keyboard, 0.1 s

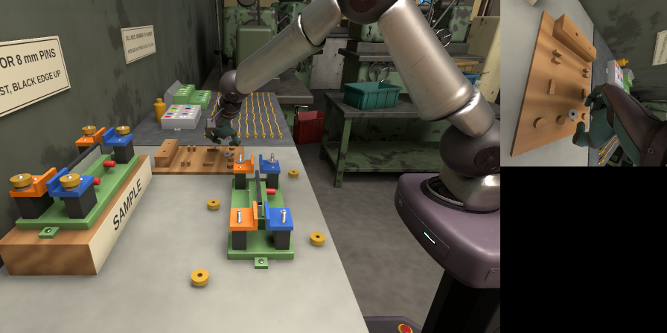R -67 358 877, 33 89 32, -83 11 56, 20, tips 17 22 106, 17 72 107, 7 43 75, -10 40 66, -22 39 59. Base. Camera 408, 0 44 90, 100 -1 0

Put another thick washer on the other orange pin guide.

> f1
